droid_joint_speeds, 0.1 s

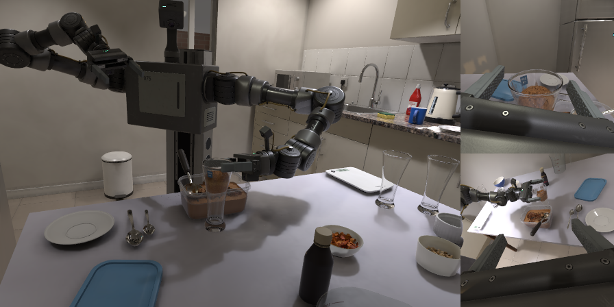R joints 104 29 -56 140 -61 -6 -30, 376 23 362, 24 85 -47, 92 -36 -17, 110. L joints 80 87 -116 111 31 26 -117, 512 401 174, 70 -71 5, -68 -69 -24, 105. Torso joints 600. Camera 1111 634 404, -91 -30 -29, -33 94 6

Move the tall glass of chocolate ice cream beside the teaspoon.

[0.00, 0.00, 0.00, 0.00, 0.00, 0.00, -0.01, 0.00, 0.06, -0.01, 0.08, -0.02, -0.47, -0.09, 0.17, 0.02, 0.000]
